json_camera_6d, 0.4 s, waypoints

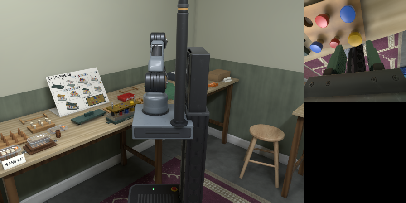R 55 -49 1922, 0 93 35, 84 -20 51, 42. Base. Camera 733, -1 -94 -35
{"arm": {"position": [0.055, -0.049, 1.922], "rotation": [-0.544, -0.296, 0.785, 0.839, -0.195, 0.507], "gripper": 0.042}, "base": [0.000, 0.000, 0.000]}

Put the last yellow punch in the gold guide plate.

{"arm": {"position": [0.054, -0.010, 1.938], "rotation": [-0.544, -0.297, 0.785, 0.839, -0.196, 0.507], "gripper": 0.042}, "base": [0.000, 0.000, -0.001]}
